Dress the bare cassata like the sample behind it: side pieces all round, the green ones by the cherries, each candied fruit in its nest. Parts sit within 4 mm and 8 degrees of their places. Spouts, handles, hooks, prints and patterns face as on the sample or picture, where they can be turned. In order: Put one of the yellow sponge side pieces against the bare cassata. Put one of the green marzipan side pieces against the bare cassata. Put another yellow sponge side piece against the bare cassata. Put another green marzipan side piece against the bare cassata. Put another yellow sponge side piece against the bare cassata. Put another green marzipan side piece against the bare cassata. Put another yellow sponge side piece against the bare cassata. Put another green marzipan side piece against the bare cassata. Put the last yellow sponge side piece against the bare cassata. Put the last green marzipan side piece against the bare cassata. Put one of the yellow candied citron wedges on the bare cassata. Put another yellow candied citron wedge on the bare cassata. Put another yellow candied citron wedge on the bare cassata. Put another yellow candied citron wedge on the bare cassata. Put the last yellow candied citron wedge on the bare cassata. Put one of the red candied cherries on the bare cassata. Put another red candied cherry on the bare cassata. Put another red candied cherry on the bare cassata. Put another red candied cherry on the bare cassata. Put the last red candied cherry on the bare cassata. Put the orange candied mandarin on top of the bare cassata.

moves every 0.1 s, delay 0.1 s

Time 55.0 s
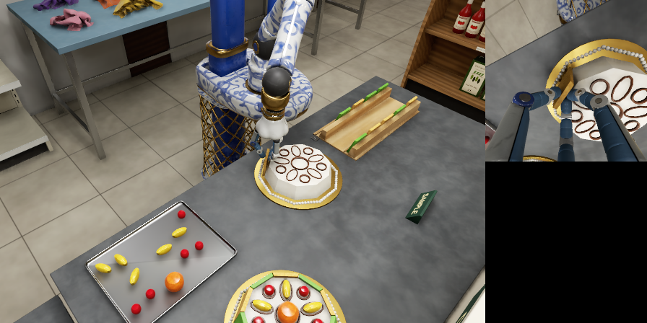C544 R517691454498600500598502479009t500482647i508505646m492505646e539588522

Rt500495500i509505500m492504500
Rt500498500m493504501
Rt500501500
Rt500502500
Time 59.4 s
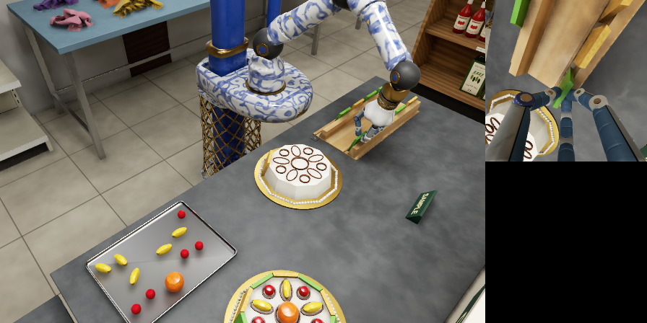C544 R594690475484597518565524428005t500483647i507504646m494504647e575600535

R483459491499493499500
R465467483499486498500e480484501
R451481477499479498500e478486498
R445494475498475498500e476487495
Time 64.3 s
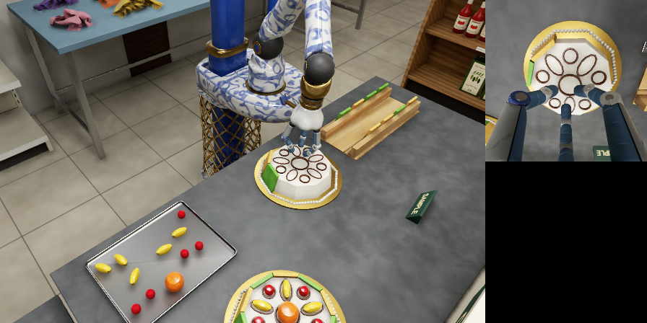C544 R542680451492600497598509516030t500477647i520511647m480511647e546586528

R555500528501525504500e527504516
R554500528501526504500e527506514
R554500529502527504500e527509512
R555500528502526503500e527512510
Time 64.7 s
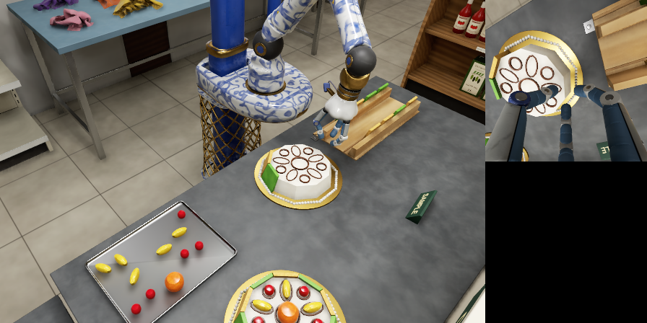C544 R565680463485599502597515479030t500477647i520511647m480511647e558587536

R555501528502525503500
R554500528503524503500
R554501527503522502500
R550504525502519502500
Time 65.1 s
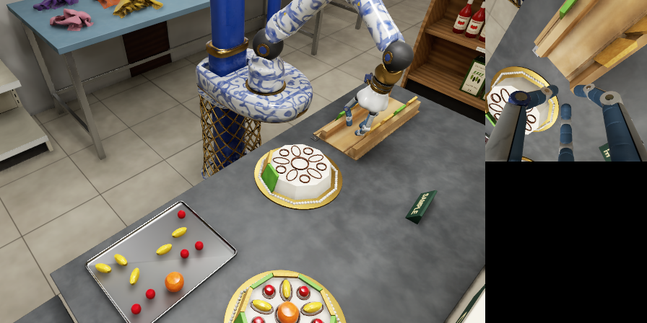C544 R589680476482598511581521446030t500477647i520511647m480511647e569593540

R545507523502516501500
R532508517502510500500
R519507510501505500500
R508504504
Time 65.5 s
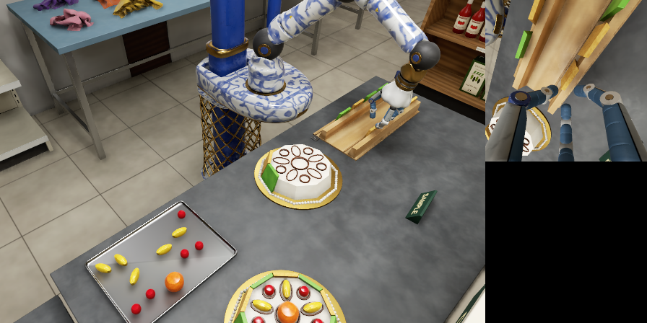C544 R608682486483597517566524429030t500477647i520511647m480511647e577599542

hold
hold
hold
R499506501
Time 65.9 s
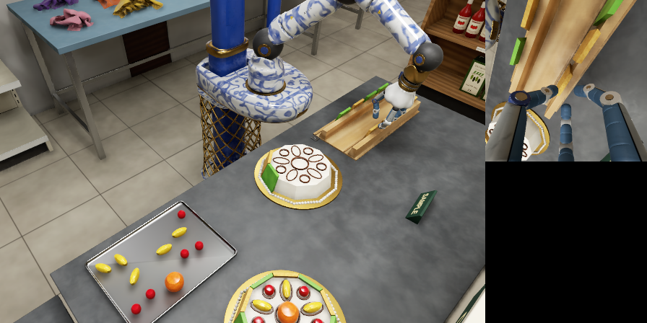C544 R610683487483597518565525428030t500477647i520511647m480511647e578600542

R499512502500500499500t500504500i497498500m502499500
R498517503t500506500i495497500m504498500e504503503
R497518503t500506500
R498514503t500506500i495497500m504497500
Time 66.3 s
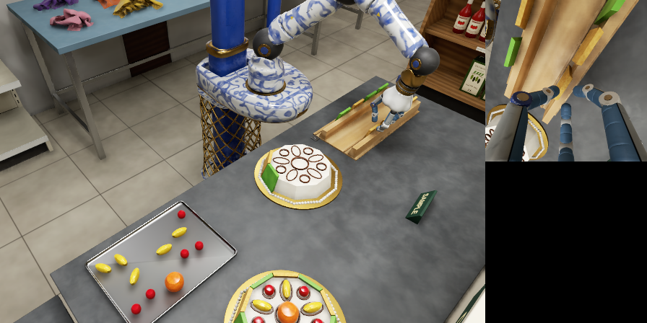C544 R610688488484597518565524428025t500481647i517510647m482511647e579601543

R498509502t500506500i495497500m504497500
Rt500501500i495497500m504497500
R500502499t500500499i495497500m505498500
Ri495497500m505498500
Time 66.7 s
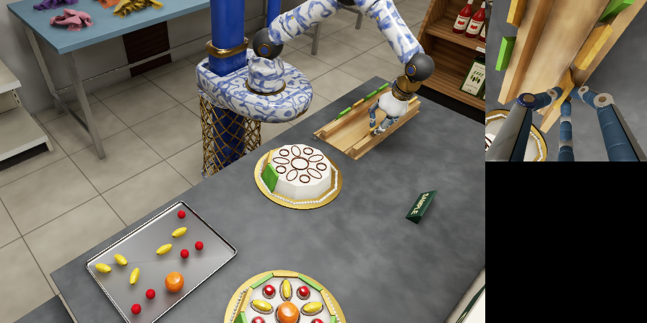C544 R609692489484597518565524428014t500485648i512507647m486508647e580601543

Ri494497499m505497500
Ri494496499m505497500
Rm505497499
Rt500504498i497497498m503498498
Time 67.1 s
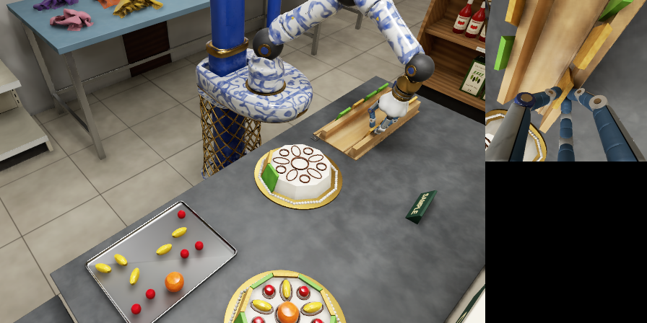C544 R609693489484597518565524428008t500483647i507505648m491505647e580602543

Rt500508497i493495495m506496495
R500499500m507496496
R500493500i493495495m507496496
R500484500
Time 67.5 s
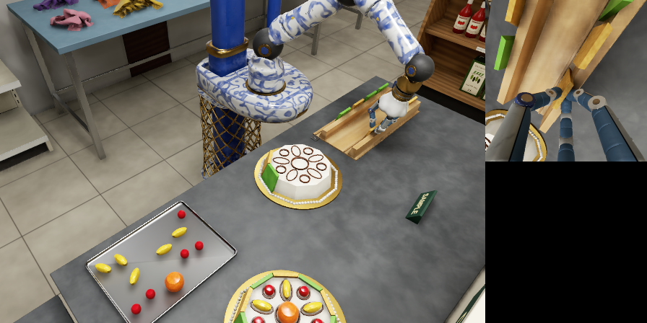C544 R609693489484597518565524428005t500484647i506504647m493504646e580602543

R499468500
R496456497500498500500
R481459486499489499500
R465470474499479498500
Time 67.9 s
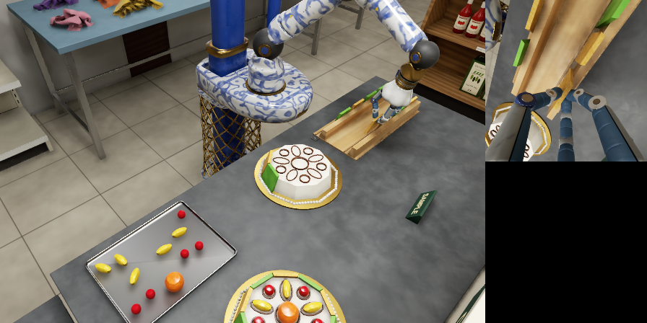C544 R608680488484597517566524429004t500485647i506504647m493504646e576597544

R454484465499472498500e481487492
R449495462499468498500
R449500461499465498500
R449501461499463498500
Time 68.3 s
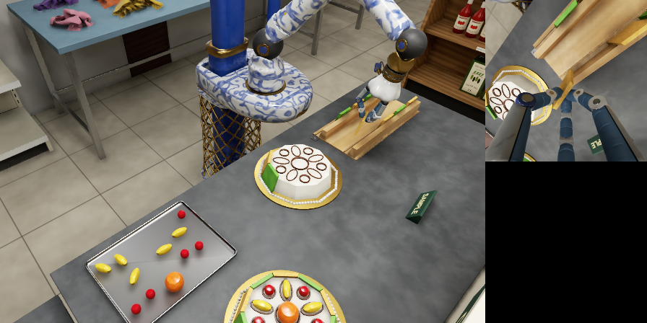C544 R590672474482598509589520459004t500485647i506504647m493504646e567591540

R450501462499462497500
R451501464499462497500
R451500463500462497500
R450500463500462497500e478500481
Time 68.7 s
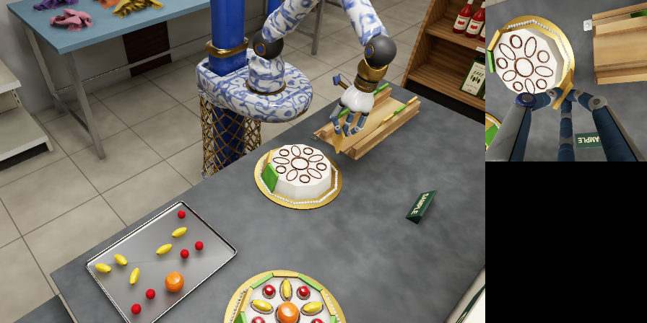C544 R569672458485599499598515512004t500485647i506504647m493504646e556587534

R449500461501463497500
R448501461501464497500
R447501459501466497500
R448503461501469498500
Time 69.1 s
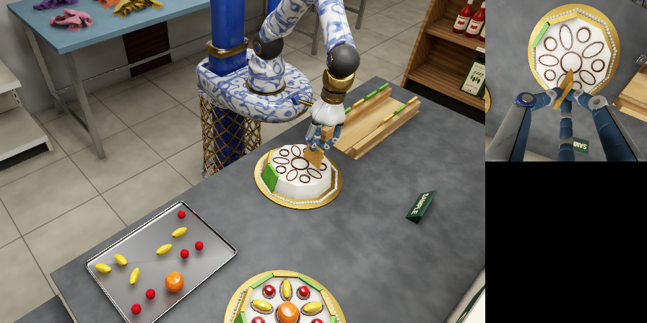C544 R547672441492599494578510562004t500485647i506504647m493504646e546589523

R457517467501477499500
R469531475500485499500
R483531486499492499500
R495523496499497500500
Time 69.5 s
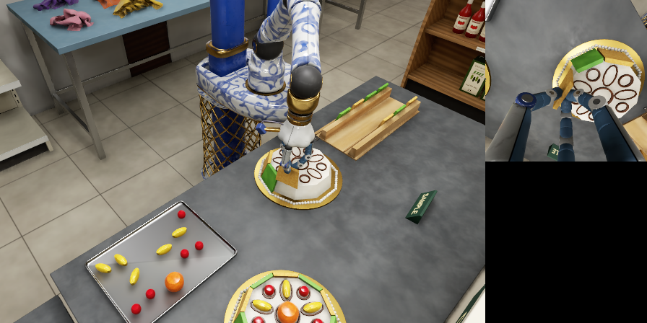C544 R528679427496600494552507585004t500485647i506504647m493504646e536597509

R501513500
hold
hold
hold
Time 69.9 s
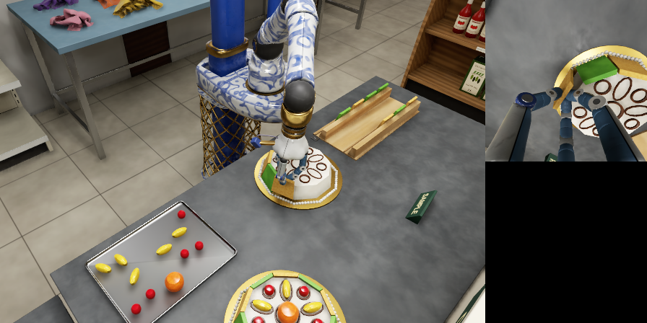C544 R527686425496600493549508587004t500485647i506504647m493504646e536599507

hold
R502503503501500499500
R503507506502501498500
R503510506503501498500
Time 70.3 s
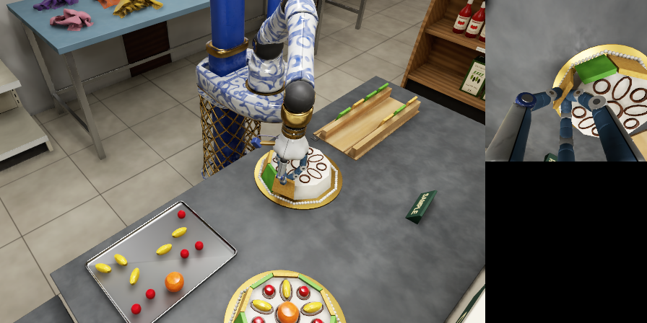C544 R527687426497600494550507587004t500485647i506504647m493504646e536598507

R502511504
R500510502501500499500
R500507501t500505498i495496497m505497497
Rt500502499i498499499m502499499
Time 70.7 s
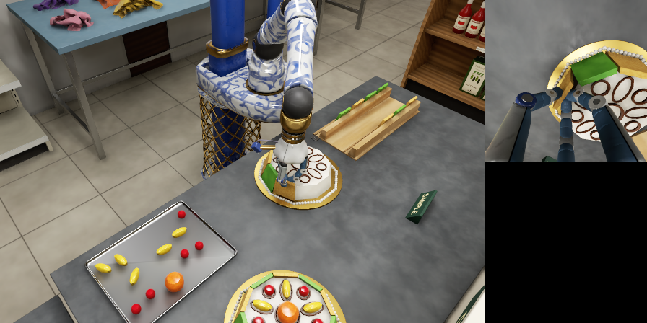C544 R528691428499600497550503586004t500485647i506504647m493504646e535599506

R501500501t500499500i501500500m499500500
R501498503t500499500i501501500m499501500e505499502
R502498504t500498500i502501500m498501500e505498503
R502498503t500498500i502501500m498501500
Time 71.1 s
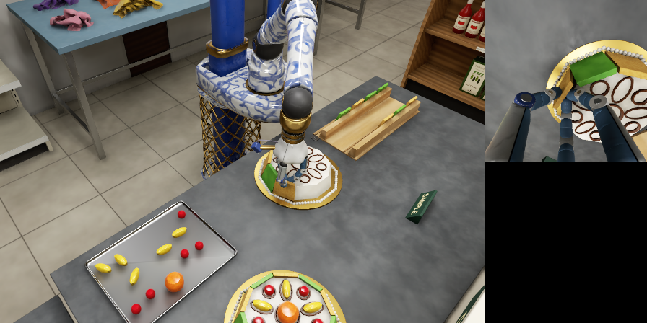C544 R528691429499600497550503586008t500483647i507505647m492505647e536599507

R500499501t500494500i506503500m494503500
Rt500494500i510505500m492504500
Rt500497499m493504500
Rt500501499
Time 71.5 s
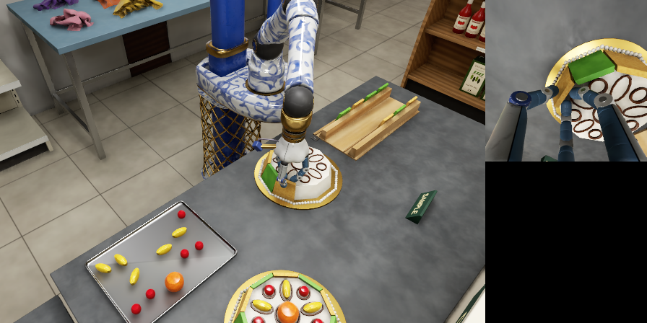C544 R529691429499600497550503586021t500477647i514509647m486508646e537599507

Rt500503500
R500496501t500502500
R501490503t500501500m499501500
R506481510500503501500t500498500i502501500m497501500
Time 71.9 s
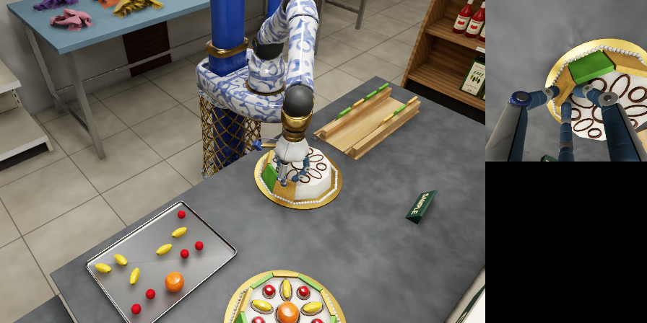C544 R529690429499600497550503586025t500479647i518511647m483510646e537599507

R514472519500509501500
R524475531499517501500t500498500
R533487543498525502500
R538496549498531503500
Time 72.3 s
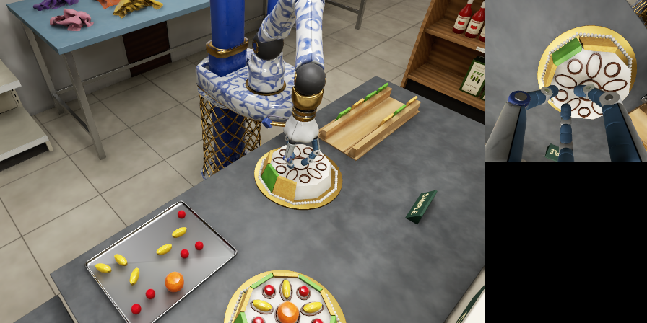C544 R536680439497600495565506576029t500477647i519512647m480511646e539591517

R539499550498534503500
R538500548499536504500e518488536
R536500546500536504500e518493530
R536501544500536504500
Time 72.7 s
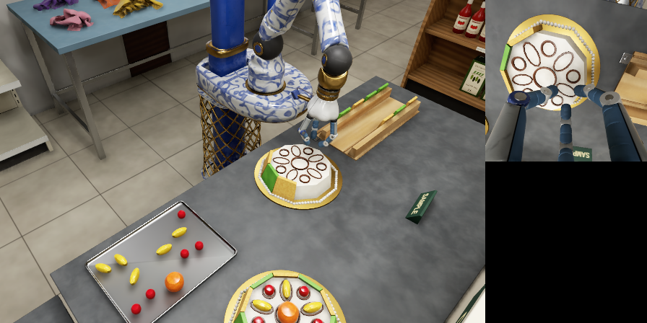C544 R552680460490599495593511534030t500477647i520512647m480511646e546583535

R535501544500536504500
R535500544501536505500
R536500544502537505500
R537500546502536504500
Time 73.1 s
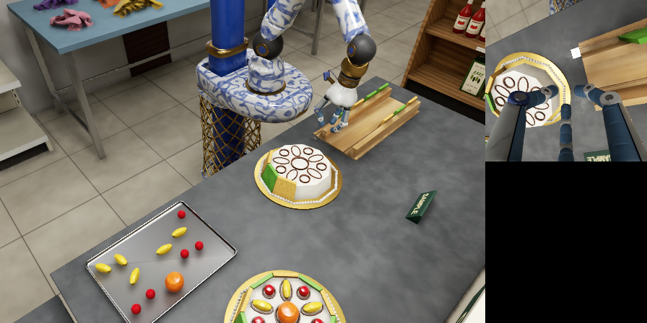C544 R567680480483599502597517482030t500477647i520512647m480511646e551581545

R538500548502535503500
R538503548502532503500
R536507545503528503500e514504515
R528508536503520502500e513504512
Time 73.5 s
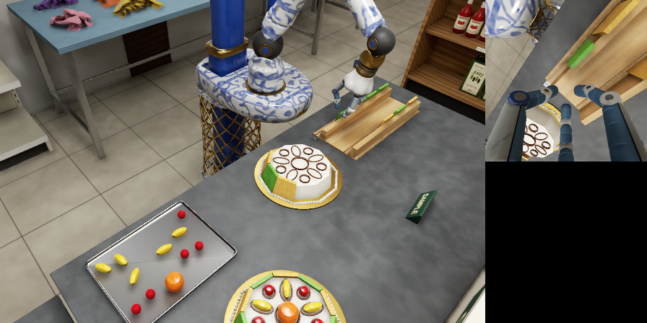C544 R583681500482598513576522439030t500477647i520512647m480511646e555581552

R519508524502511500500
R510506513501505499500
hold
hold
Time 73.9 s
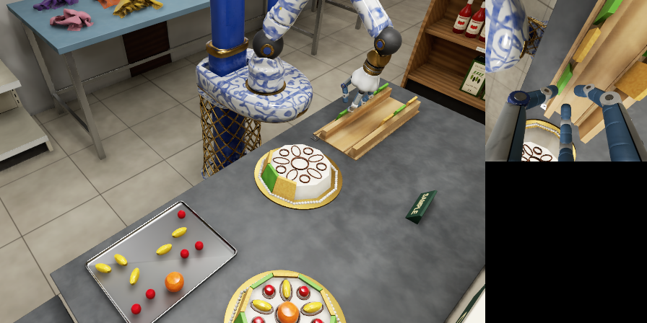C544 R590683509484597518565524428030t500477647i520512647m480511646e559583556

hold
R499506501500501500500
R498512502t500503500i497498499m502499500
R497516503t500505500i495497499m504498500
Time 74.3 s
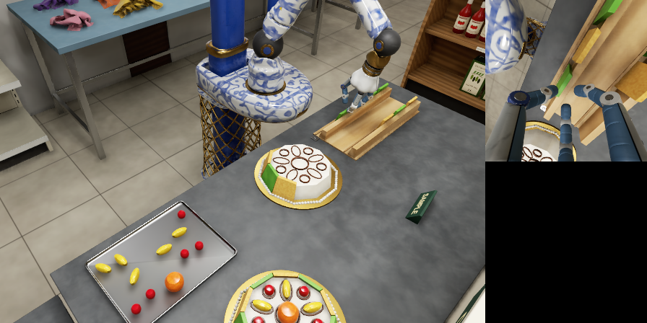C544 R590685510484597518565524428030t500477647i519512647m480511646e559583556

R497518503t500505500i495497500m504498500
R497515503t500505500i496497500m504498500
R498509502t500505500i496497500m504498500
R499504501t500500499i495497500m504498500
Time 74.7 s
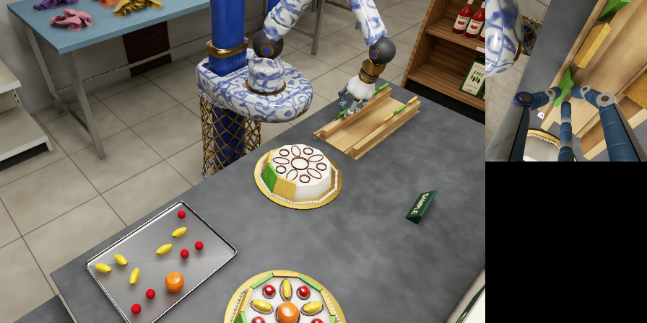C544 R589692511484597518565524428018t500483647i514508647m484509647e562584555

Rt500499500m504498500
Ri495497500m504497500
Ri495497500m504497500
Ri495497500m505497500
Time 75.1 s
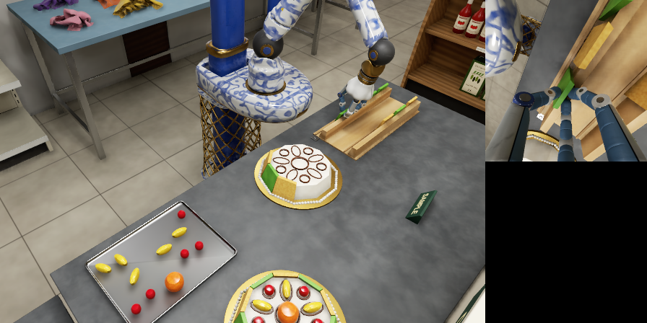C544 R589693511484597518565524428012t500482647i509506647m489506647e562584555

Ri495497500m505497500
Ri496497499m505497500
Rt500504498i496497497m503498498
R500499500t500507497i492495494m507496495
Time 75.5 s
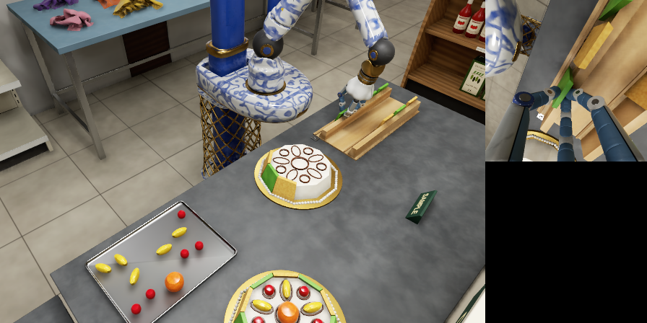C544 R589693511484597518565524428007t500482647i506504648m493504648e562584555

R500493500t500508497
R500484500i492495495
R500469499
R499457497500502500500m507496496
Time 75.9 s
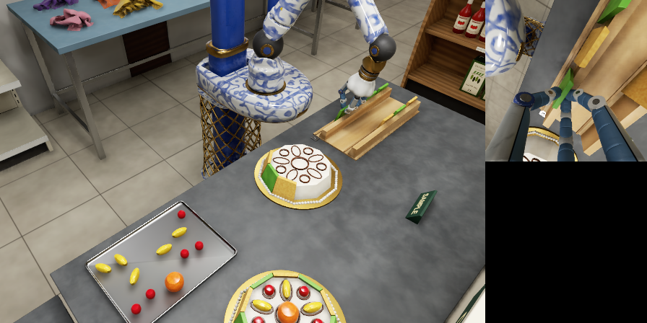C544 R589688511484597518565524428005t500483647i506504647m493504647e560583556

R492459486500515500500
R486469474499529500500
R483484467499536500500e500501492
R481495466499537500500
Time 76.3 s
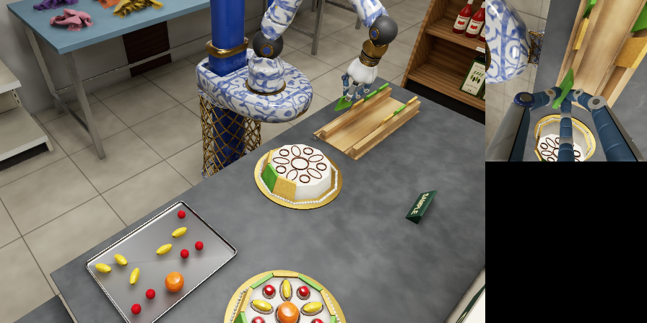C544 R585672503490597520542523412005t500483647i506504647m493504647e552580556

R482500467498537500500
R483500468498537500500
R484500471498537500500
R485500472498537501500
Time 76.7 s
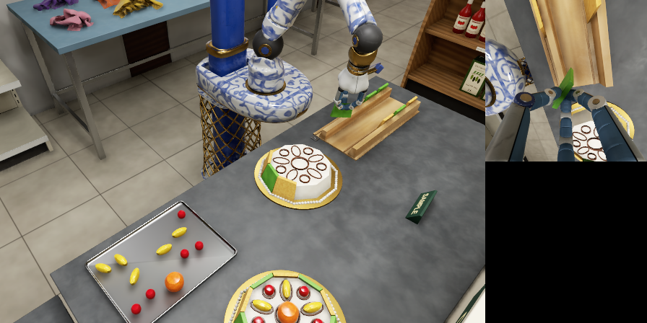C544 R578672489502598521488521403005t500483647i506504647m493504647e555581550

R485500473498537501500e508506492
R486500473498537501500
R486500474498537501500
R486500475498537501500
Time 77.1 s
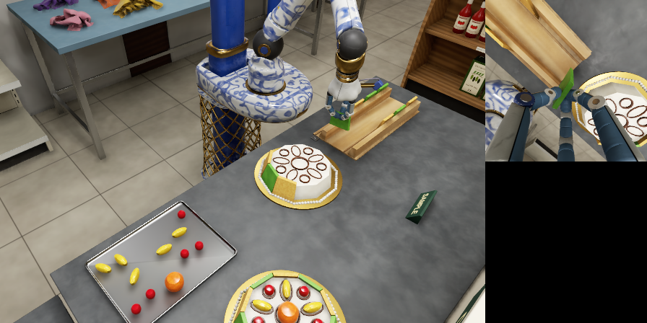C544 R572672477511598515438518424005t500483647i506504647m493504647e558584546

R486500475498537502500
R487500475499537502500
R487500475499537502500
R487500475499537502500e514512489
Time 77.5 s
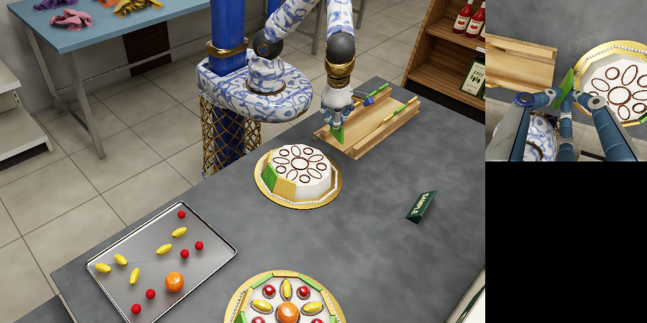C544 R566672466515599506407516468005t500483647i506504647m493504647e561587542

R487500475499537502500e515514488
R487501474500536502500e514515486
R486501474500537502500e512516484
R486500473500537502500e511518483
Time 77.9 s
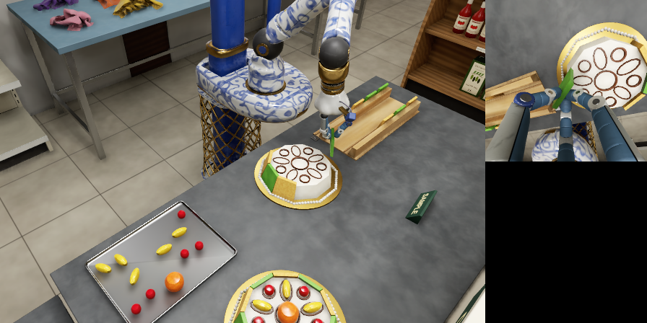C544 R560672455513599498403513522005t500483647i506504647m493504647e567593536

R486499472500537502500
R486500471500537501500
R485500470500537501500
R484500469501537501500
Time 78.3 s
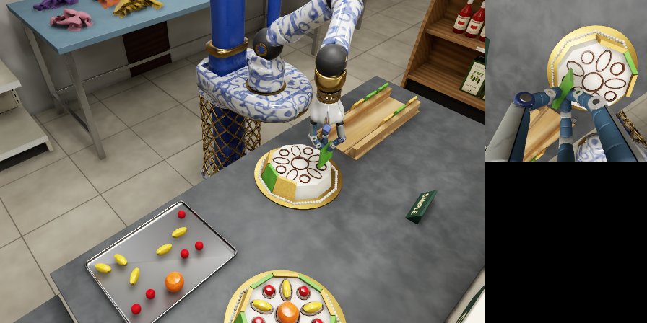C544 R554672442508599493430511570005t500483647i506504647m493504647e571601527

R483501466501537501500
R482505464501536501500
R483517467500530501500
R486529473500521501500e494529473
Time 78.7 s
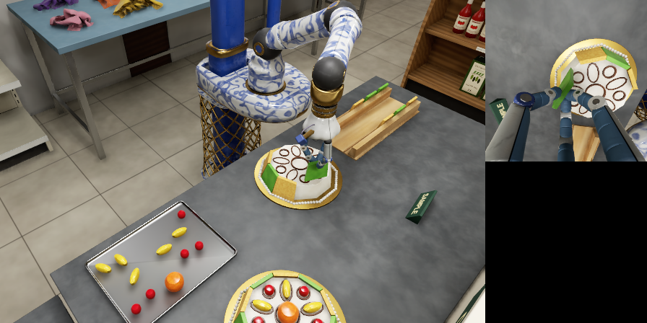C544 R546674427502600493475508597005t500483647i506504647m493504647e568612513

R492530485500511500500e499522484
R497523495
R500511500
R501503501499500500500
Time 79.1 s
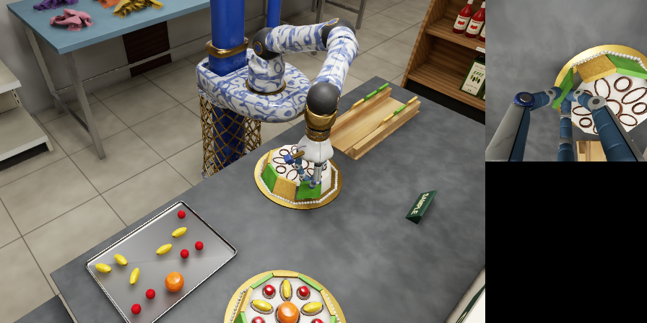C544 R543685422501600493490507599005t500483647i506504647m493504647e567621505

hold
hold
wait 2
R499503503501500501500
R499507506502500501500
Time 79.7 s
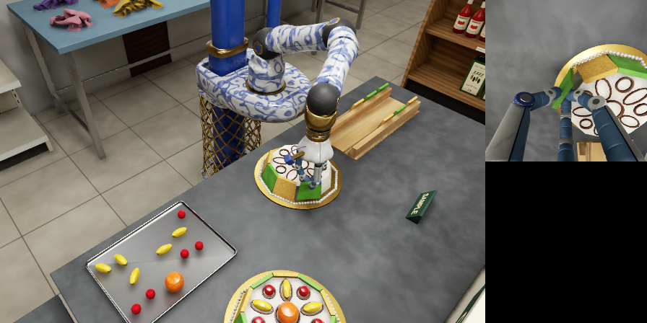C544 R543686422501600492490508599005t500483647i506504647m493504647e567621505

R500510506502500501500
R499511504502500501500
R499509502
R500507501t500505498i494496497m505497497
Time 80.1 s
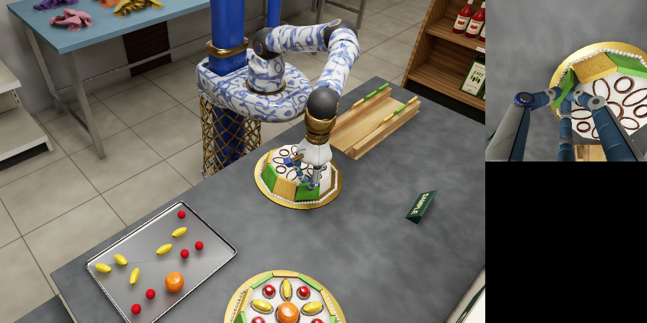C544 R543690424499600495490505599005t500483647i506504647m493504647e568622505

Rt500502499i498499499m502499499
R500500502t500499500i501500500m499500500
R499498504t500499500i501500500m499500500
R499497505t500498500i502501500m498501500
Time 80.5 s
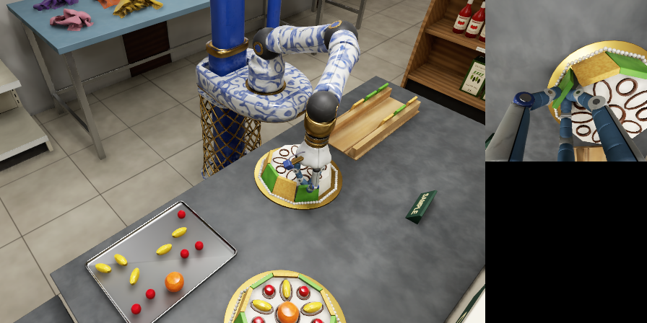C544 R543691425499600495490505599007t500482647i506504647m492504647e569623505

Rt500498500m498501500
Rt500495499i506503499m494504499
Rt500495500i510506500m491505500
Rt500498500i509505500
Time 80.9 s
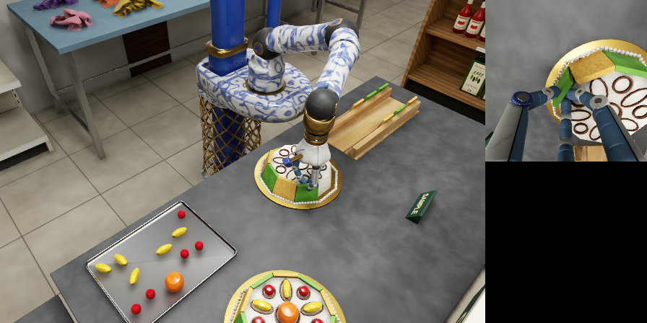C544 R542691426499600495490505599013t500479647i509506647m490506646e569622506

Rt500501500i506503500
Rt500503500
R500496501
R500489503t500501500i501500500
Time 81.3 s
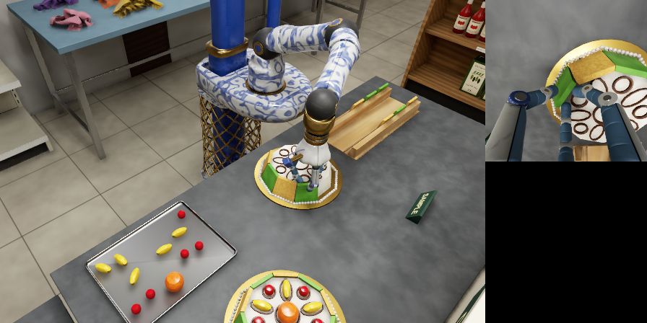C544 R542691426499600495490505599026t500478647i517510647m482510647e569622506

R503481511500494500500t500498500i502501500m498501500
R508473521499485500500i502501500
R514476530499476499500e512475531
R521487535499469499500
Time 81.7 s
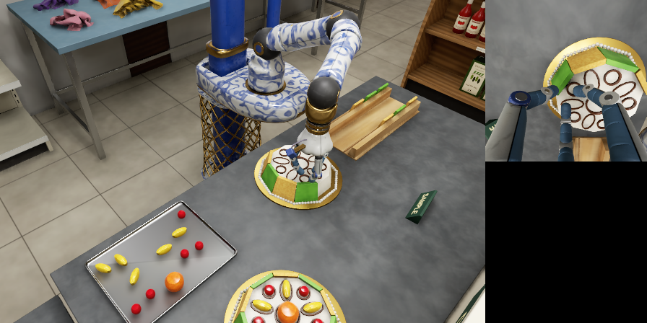C544 R544683430500600494479506598028t500477647i519511647m481511647e571616512

R524496536499465499500
R523500536499463499500
R521500533499463499500
R521500531500463499500
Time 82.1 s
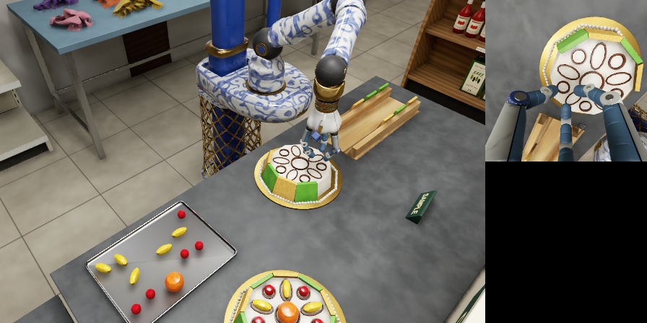C544 R554680446504600493435508576030t500477647i520511647m480511647e575604528

R520500529500463498500e494481524
R519499528500463498500
R518499528500463498500
R518500527500464498500
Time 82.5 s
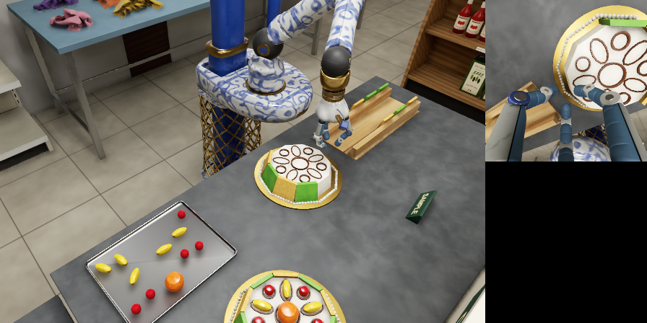C544 R562680459510599495405511530030t500477647i520511647m480511647e572595539

R518500527501464498500
R518500526501463498500
R517499526502463498500e489490510
R517499526502464498500e491493509
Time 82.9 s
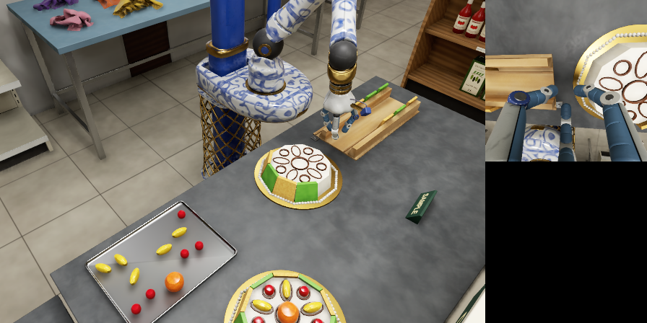C544 R570680471513599502404513476030t500477647i520511647m480511647e566588546

R518500526502464498500e491493508
R518500526502464498500e492493507
R519500526502464498500e494495507
R519500527502463499500
